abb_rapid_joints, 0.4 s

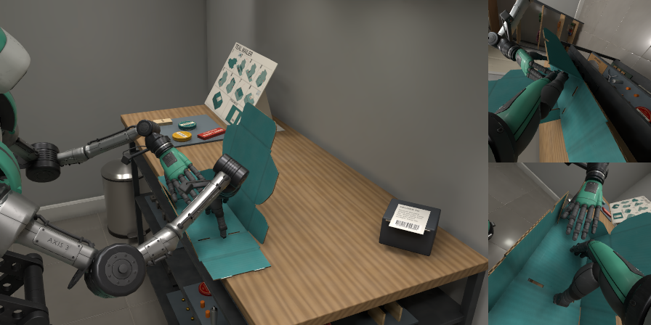R joints 61 19 -34 78 69 -85 -55, 590 -54 795, 7 2 -100, 6 100 2, 96, tips 16 -10 122, 21 106 124, 4 107 126, -13 107 121, -28 105 102. L joints 38 31 -20 100 68 -71 -80, 582 133 784, 53 -9 -85, 8 100 -5, 30, tips 55 -104 75, 27 -144 97, 4 -154 102, -18 -145 97, -40 -123 85. Torso joints 162. Base. Camera 216 -1054 1452, 37 83 -42, 91 -40 1
T_ROB_R: MoveAbsJ [60.9,18.7,-34.2,77.8,69.0,-85.0,-55.2], vmax, fine, tool0;
T_ROB_R: g_MoveTo 96.0;
T_ROB_R: Set_thumb [16.1,-9.7,122.0];
T_ROB_R: Set_index [21.2,105.9,124.1];
T_ROB_R: Set_middle [3.9,106.6,125.6];
T_ROB_R: Set_ring [-12.6,107.4,121.2];
T_ROB_R: Set_little [-27.9,104.6,102.0];
T_ROB_L: MoveAbsJ [38.3,31.1,-19.7,100.3,68.0,-71.0,-80.1], vmax, fine, tool0;
T_ROB_L: g_MoveTo 30.0;
T_ROB_L: Set_thumb [55.0,-103.9,74.6];
T_ROB_L: Set_index [26.8,-143.8,96.6];
T_ROB_L: Set_middle [3.9,-153.9,101.6];
T_ROB_L: Set_ring [-17.9,-144.6,97.1];
T_ROB_L: Set_little [-40.0,-123.1,85.1];
Set_torso [161.6];
Set_base [0.0,0.0,0.0];

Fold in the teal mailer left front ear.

T_ROB_R: MoveAbsJ [60.9,18.5,-35.1,76.8,68.2,-85.2,-55.4], vmax, fine, tool0;
T_ROB_R: g_MoveTo 86.0;
T_ROB_R: Set_thumb [15.9,-8.0,122.5];
T_ROB_R: Set_index [21.4,105.9,124.0];
T_ROB_R: Set_middle [4.5,99.4,127.5];
T_ROB_R: Set_ring [-12.5,107.2,121.2];
T_ROB_R: Set_little [-27.8,104.1,102.2];
T_ROB_L: MoveAbsJ [39.0,32.6,-17.3,102.8,66.6,-72.7,-73.5], vmax, fine, tool0;
T_ROB_L: g_MoveTo 29.7;
T_ROB_L: Set_thumb [55.7,-103.7,74.4];
T_ROB_L: Set_index [26.8,-143.7,96.6];
T_ROB_L: Set_middle [4.3,-153.8,101.7];
T_ROB_L: Set_ring [-17.9,-144.4,97.3];
T_ROB_L: Set_little [-40.0,-122.2,85.2];
Set_base [0.1,0.1,0.0];
